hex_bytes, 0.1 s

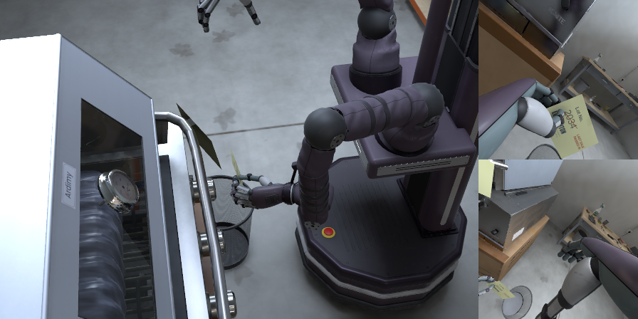R -33 975 1414, 0 100 0, -99 0 -16, 114, tips 15 -24 137, 21 109 141, 4 109 141, -13 110 136, -28 111 118. L -7 1435 1293, -56 25 79, 81 -4 58, 0, tips 19 -53 131, 21 -62 140, 3 -61 139, -13 -81 136, -27 -83 121. Camera 2099, -1 73 69, 100 1 0

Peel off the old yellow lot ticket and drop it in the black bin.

80080080080080080000080080080080080080080080080080080080080080080079A8229227EE79E7FCFFF800800800800800800800800800800800800800800800
